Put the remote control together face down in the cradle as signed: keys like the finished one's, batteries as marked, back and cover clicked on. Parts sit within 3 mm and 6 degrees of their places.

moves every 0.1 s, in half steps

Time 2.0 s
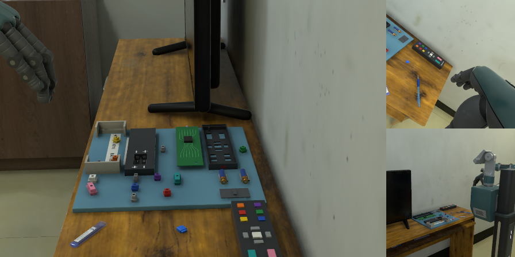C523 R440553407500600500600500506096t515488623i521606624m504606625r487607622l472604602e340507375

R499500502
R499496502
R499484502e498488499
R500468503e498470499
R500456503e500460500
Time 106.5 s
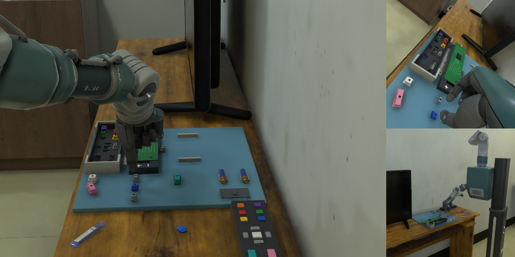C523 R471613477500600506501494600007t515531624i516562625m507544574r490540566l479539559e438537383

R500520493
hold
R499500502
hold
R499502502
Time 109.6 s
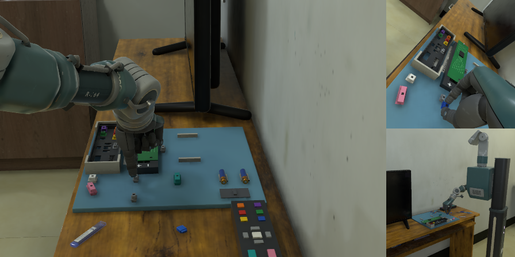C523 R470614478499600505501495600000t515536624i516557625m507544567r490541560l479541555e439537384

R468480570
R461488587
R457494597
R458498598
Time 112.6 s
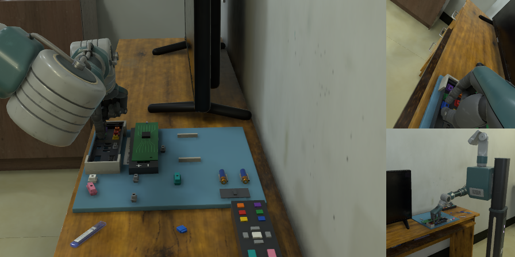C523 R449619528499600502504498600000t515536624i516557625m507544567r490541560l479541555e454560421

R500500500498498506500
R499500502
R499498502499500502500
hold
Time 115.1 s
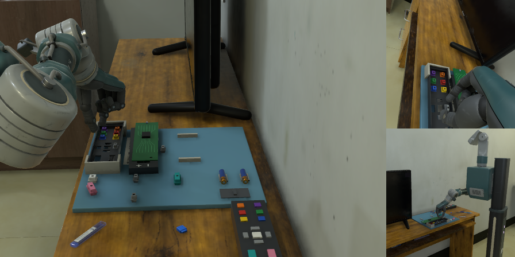C523 R450609513499600503550498587006t515532624i515562625m506544574r490540566l479540559e446562408

R500502437500568497500
R500502437500568497500
R499502436498568496500
R499502436498566496500e466524493
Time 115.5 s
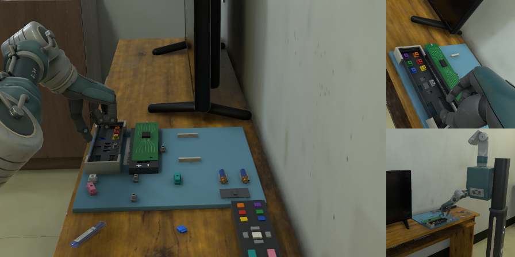C523 R450609500503600503585496553006t515532624i515562625m506544574r490540566l479540559e436568402

R499504438498566496500e471524497
R500508441497564498500e472526502
R498516447496558499500e472526505
R497524462497544500500e476520503
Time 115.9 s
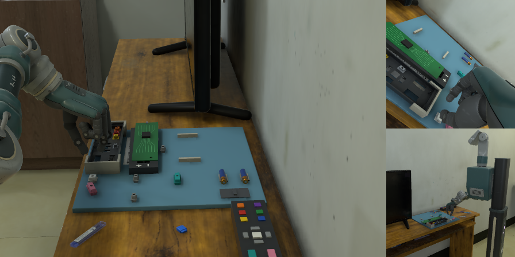C523 R451610487506600501599494511006t515532624i515562625m506544574r490540566l479540559e430572402

R499530477498526499500e483514500
R498526489498512499500e488508499
R497514498
hold
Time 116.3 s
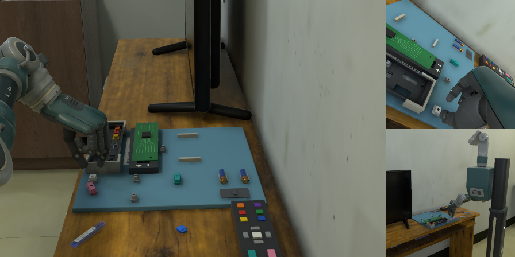C523 R451615484506600499600494499006t515532624i515562625m506544574r490540566l479540559e428575402

hold
hold
R496516502t500497500i500502500
R495530504
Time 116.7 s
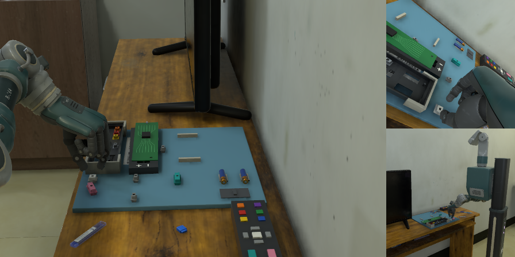C523 R451617484506600499600494499008t515530624i515563625m506544574r490540566l479540559e427575402

R495534504t500498500
R498526503
R499514502
hold
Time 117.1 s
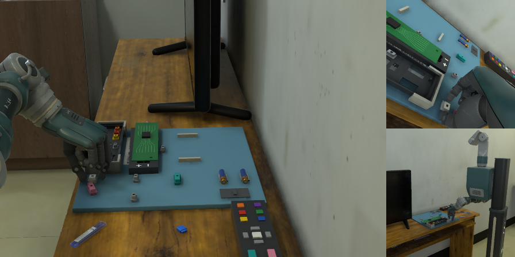C523 R450622485506600499600494499009t515529624i515564625m506544574r490540566l479540559e426576402

R497500500
hold
Rt500504500i500498500
Rt501503500
Rt501506499i501495499m500500498r500500498l500500499
Rt500503500i500497500m500500501r499500500l500499501
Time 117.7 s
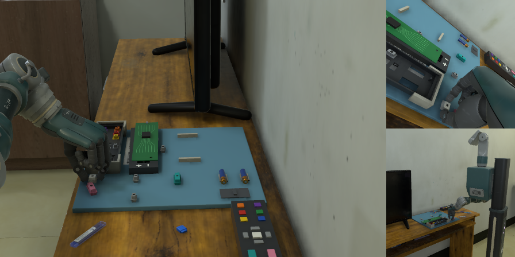C523 R450622484506600499600494499004t515533624i516561625m506544573r490540566l479540559e426576402

Rt500504499i500497499m500499500r500500499l500499500
Ri500497499m500500498r500500498l501500498
Rt500504499i500496499m500500497r500500497
R499494502t500504499m500500497r500500497l501501497
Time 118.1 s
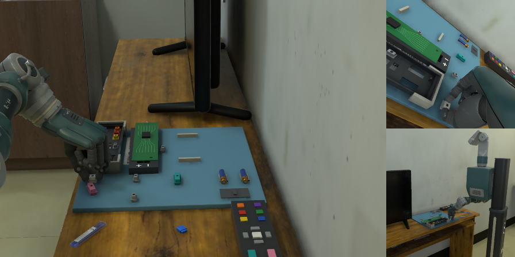C523 R450622484506600499600494499002t515535624i516559625m506544572r490540563l479539557e426576402

R499490502m500500497r500500497
R499490502m500500497r500501498l500501498
Rm500500497r500501498
Ri501496499
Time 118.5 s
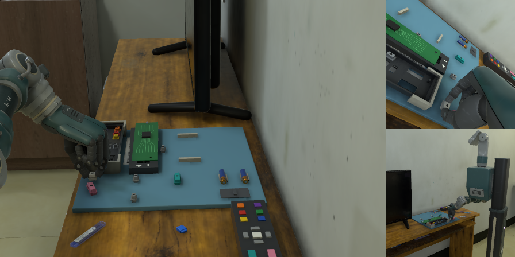C523 R450621485506600499600494499001t515535624i516559625m506544568r490541561l479540555e426576402

hold
R497496500
R497480500
R498464503500498500500
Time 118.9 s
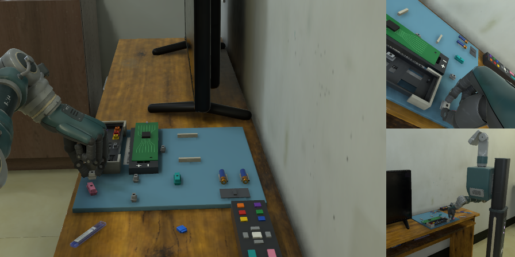C523 R450619484506600499600494499001t515535624i516559625m506544567r490541560l479540555e426576402

R499460512498486499500e521484498
R502468521498472499500
R503480531499456502500
R500490539499446502500
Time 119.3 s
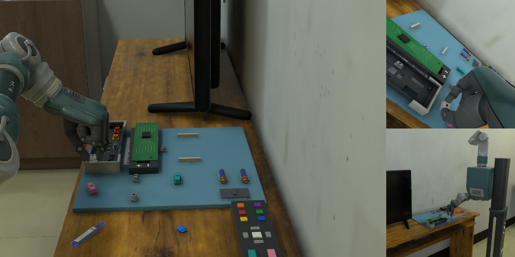C523 R451613488506600500598494517001t515535624i516559625m506544567r490541560l479540555e431572401

R501494544500440500500
R501496544501440498500
R502498543503440500500e529458486
R502500543502440501500
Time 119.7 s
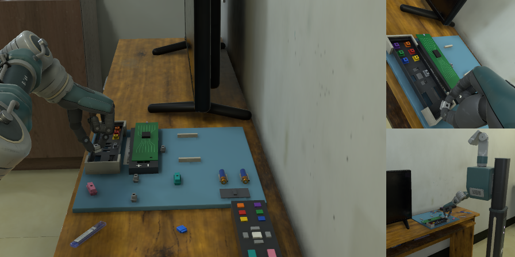C523 R451612497505600502582495557001t515535624i516559625m506544567r490541560l479540555e436565399

R503498544500440500500
R503498544500440500500
R502498543502440501500
R502500543502440501500
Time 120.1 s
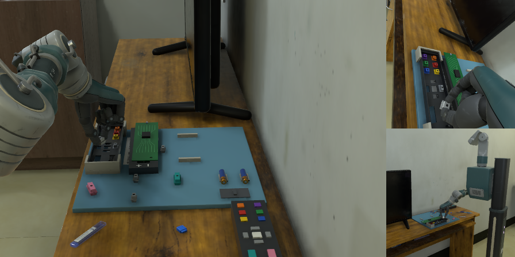C523 R452612506503600504551495586001t515535624i516559625m506544567r490541560l479540555e443559401

R502500543502442501500
R502502543500444500500t501505499i500497499
R503506538500450500500
R502510533503458500500
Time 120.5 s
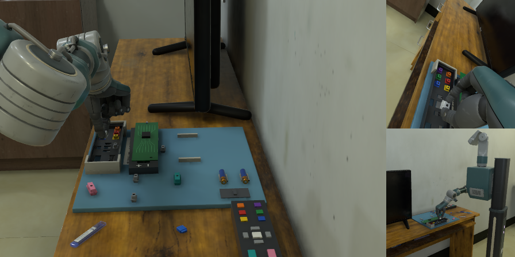C523 R453613514501600505514495599001t515535624i516559625m506544567r490541560l479540555e452552407

R501516520502474501500e523482523
R499520509500486500500
R498514503
hold
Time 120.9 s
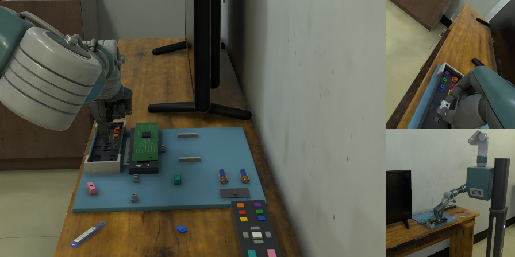C523 R453616517500600505501495600001t515535624i516559625m506544567r490541560l479540555e455550411

R497500500
hold
hold
R500506500498500499500
R502514501496500499500
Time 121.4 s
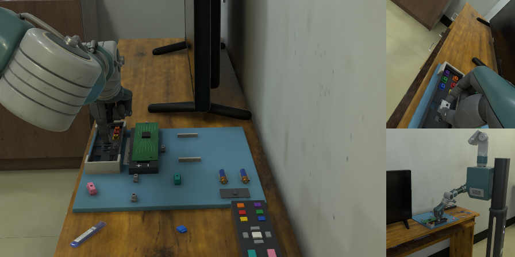C523 R453617517500600505501495600001t515535624i516559625m506544567r490541560l479540555e455551411

R500518500
R499516502
R497510500
R497504500500498500500
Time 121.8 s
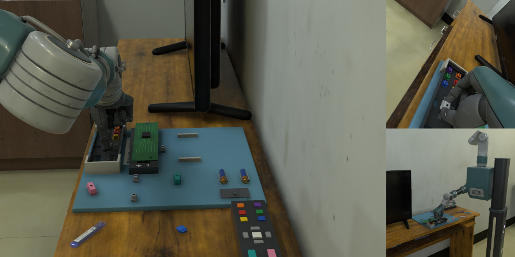C523 R454620517500600503501497600001t515535624i516559625m506544567r490541560l479540555e455552412

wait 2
Rt500503499
Rt500501500i500499500
Rt500499500i500501500
Rt500499500i500501500
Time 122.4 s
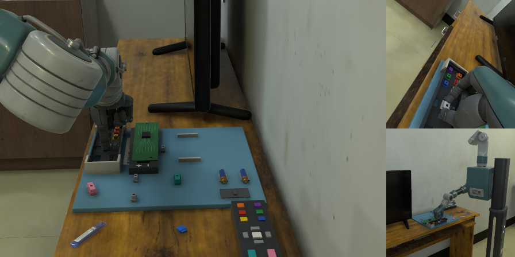C523 R454620517500600503500497600002t515534624i516560625m506544567r490541560l479540555e455552412

Rt500498500i500502500
Rt500497500i499503500
hold
Rt500497500m500500502r500500502l500500502
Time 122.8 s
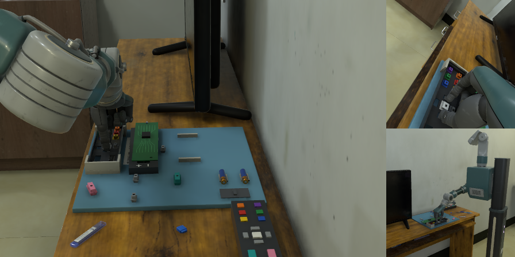C523 R454620517500600504500496600007t515531624i515563625m506544567r490541560l479540555e455552412

R499496502i500501500m500499504r500500503l500498503
R497478500i500501500r500501503l500499504
R500458497m500499503r500500502
R507454483500502500500m500500502r500500502
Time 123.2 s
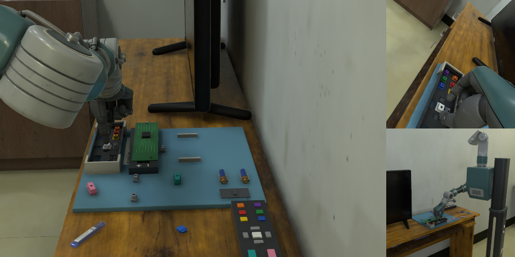C523 R454615516500600504500496600008t515530624i515564625m507542572r490541564l478539559e455550411

R517462465m500500502
R531476439500502500500m500501502r500499501
R543486418501502498500r500499501
R549496409503504500500
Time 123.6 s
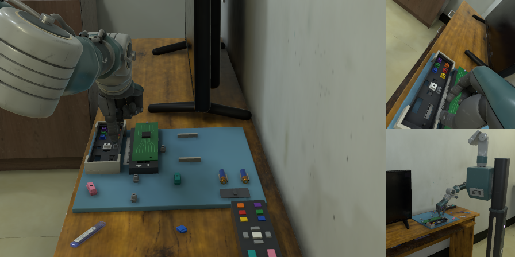C523 R461610502500600504502495600008t515530624i515564625m507543574r490540565l478539559e452542400

R547502411502504501500r500500501
R543510418500504500500
R536514430e473476462
R524522456500502500500
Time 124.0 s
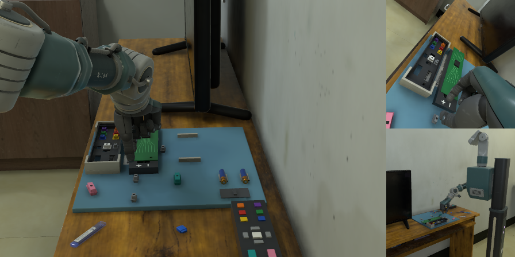C523 R470612486500600505505495600008t515530624i515564625m507543574r490540566l478539559e445536389

R513526478l500500501
R502518494
R498506499
hold
hold
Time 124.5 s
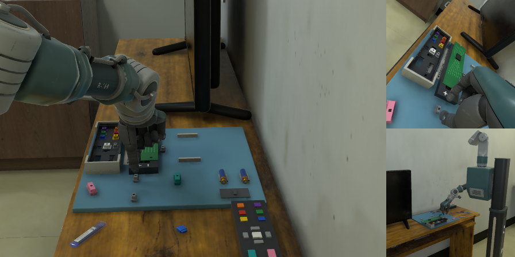C523 R471615484500600505505495600008t515530624i515564625m507543574r490541566l478539560e444536388

R496516502
R496530502
R496534502
R497526500
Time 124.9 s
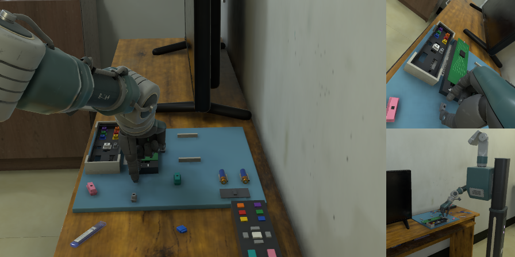C523 R471621484500600505505495600008t515530624i515564625m507543574r490541566l478539560e445539390

R497514500
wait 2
Rt500503500i500498500
Rt500505500i500496500
Rt500502500i500497500
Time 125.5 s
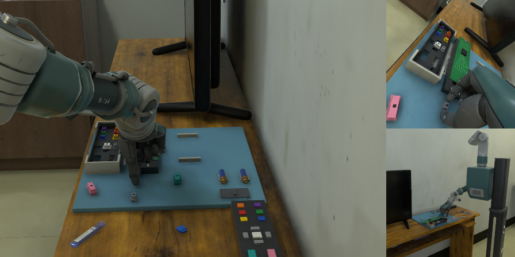C523 R471622484500600505505495600005t515532624i515562625m507543574r490541566l478539560e445540390

R497500500t500504499i500496499m500500499r500500499l501500499
Rt500501500i500498500m499500500r499500500l501500500
Rt500503499i500497499r500500499l500500499
Rt500504499i500496499m500500498r500500497l500500498
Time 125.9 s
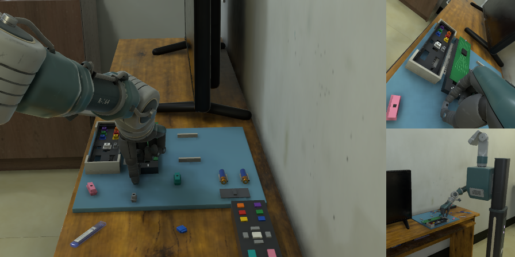C523 R471622484500600505505495600002t515534624i516560625m506543574r490540566l479539559e445540390

R497494500i501495499m500500497
R499488502m500500497r500500497l501500497
R498490503m500500497r500500497
Rt500505499m500500497l500500498
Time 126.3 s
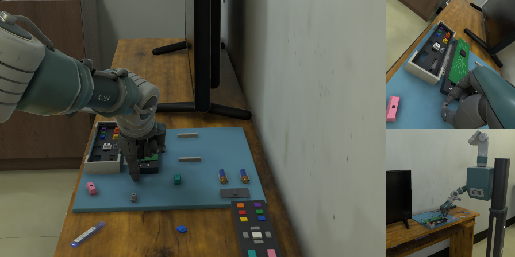C523 R471621484500600505505495600001t515535624i516558625m506543570r490540562l479540556e445539390

Rt501505499r500501498l500501498
hold
R499494502
R497478500t501503499i500497499
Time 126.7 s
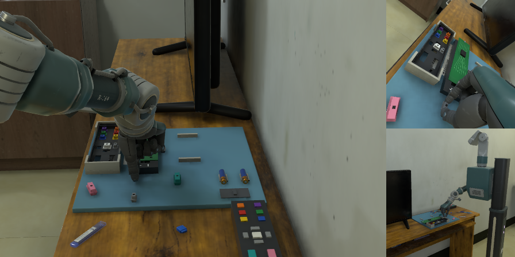C523 R471621484500600505505495600001t515535624i516559625m506543568r490541560l479541554e445539390

R495462504i500498499r500500501l500500501
R481460523t500502499m500500501
R467468548t500503499l500499501
R451480573500498500500t500504499i500496499e529510535
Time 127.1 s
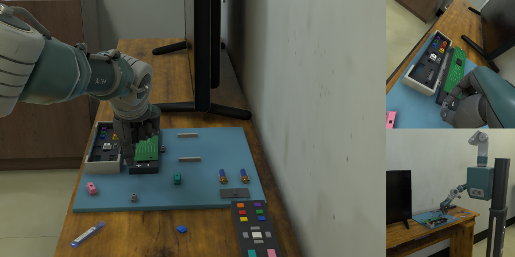C523 R469614487500600505505495600001t516535624i516559625m506543569r490541561l478541555e446538390

R442490586500496500500m500500499
R436496592r499500499l501500499
R437500587502498501500t500504499
R445504579m500500499
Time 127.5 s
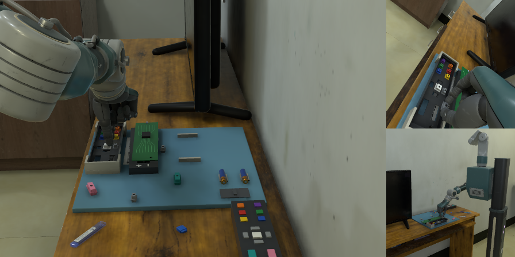C523 R456612507500600505503495600001t515535624i516558625m506544568r490541560l479540555e452544401

R454510566500498500500
R470516543
R482520522t500498501i500502501m500500506r500499505l500499504
R493514507m500500506
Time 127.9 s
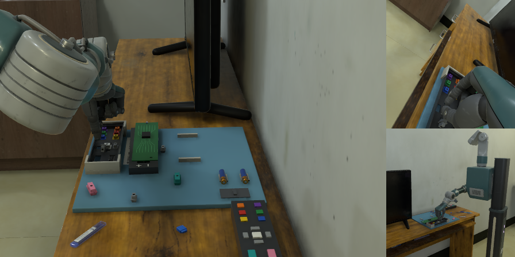C523 R449615516500600505502495600000t515538623i516556625m506543569r490541561l479539555e454552410

R496506502
Rm500500502r500500502l500500502
hold
R499494502t500497500i499503500
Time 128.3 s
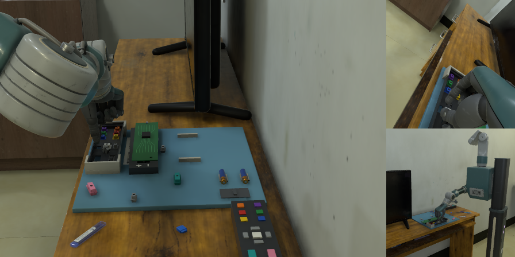C523 R449616517500600505502495600001t515535625i516559626m506543574r490540566l478539559e454552410

R497478500t500491500i499509500
R497466500t500490500i499510500
R497464500
R497472500
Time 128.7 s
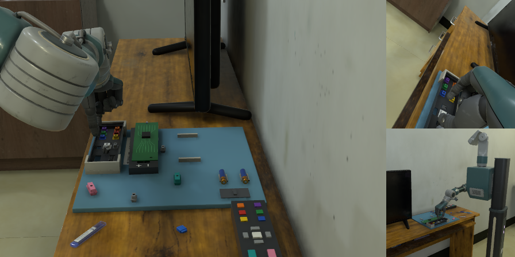C523 R449610517500600506502494600016t515525625i515568626m506543574r490540566l478539560e455550409

R497484500
hold
hold
R506502495499516512500t500505500i500495500
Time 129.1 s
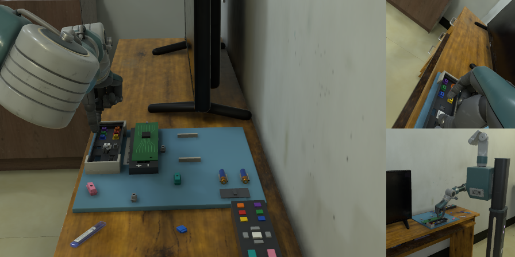C523 R449609516499600505503495600016t515525624i515569626m506543574r490540566l478539560e455549409

R514508488501536527500t501508499i501493499
R521512480503552541500t502524493i504476492m500500498r500501498l501501498
R522514476507560546500t500503500i500498500m500501500r500500501l501500500
R523514474511560544500t500510497i501489497m500500499r500500499l501500499
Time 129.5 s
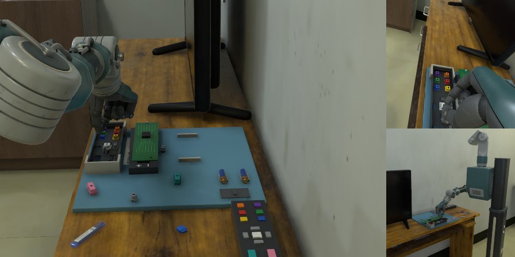C523 R452611512474595514541498591000t516538622i517556623m506544573r490540565l479539559e450551404

R520514475514556539500t499491503i498509503m500500501r500500501l500500501
R515512479514544529500
R509508484511530520500
R502504494508516510500
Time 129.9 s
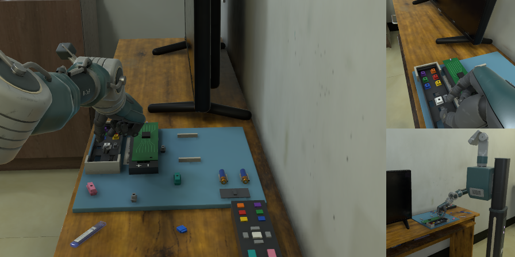C523 R455613509462587531565501576006t515532624i516562625m506544574r490540566l478539559e443554396

hold
hold
hold
R498516503500498500500
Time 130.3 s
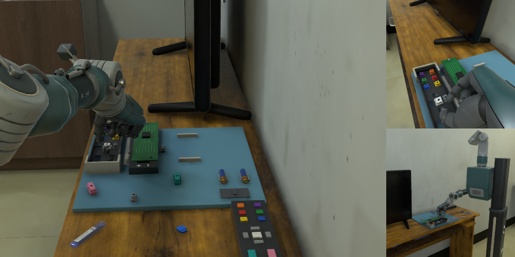C523 R455613509462587532566501575007t515531624i516562625m506544574r490540566l478539560e442554396

R496532502500496500500
R497536500e504504508
R497526500
R499514502
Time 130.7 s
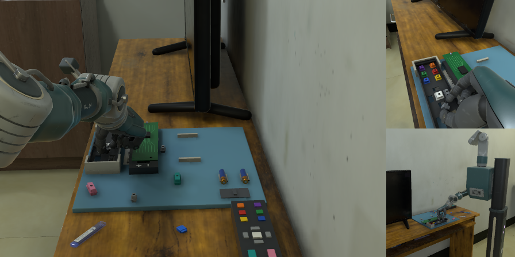C523 R455620509461587531564501576007t515531624i516562625m506544574r490540566l478539560e443555397

hold
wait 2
Rt500506500i500496500
hold
Rt500506500i500496500
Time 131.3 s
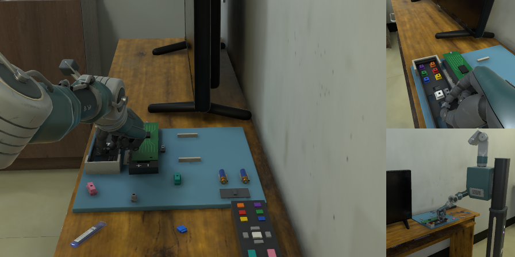C523 R455620509461587531565501576001t515535625i516559625m506544574r490540566l478539560e443556397

Rt500502499
Rt500503499i501497499m500500498r500500498l501500498
Rt500504499i501495499m500500497r500500497
R497496500m500500497l500500497
